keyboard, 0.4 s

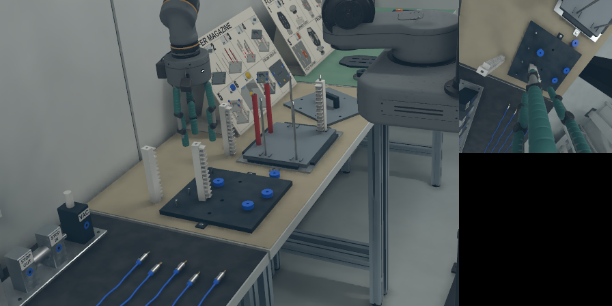R -145 666 1441, 0 100 1, 73 -1 68, 57. Base. Camera 841, -5 45 89, 99 10 0

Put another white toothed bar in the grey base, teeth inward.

> f41 s1 x13
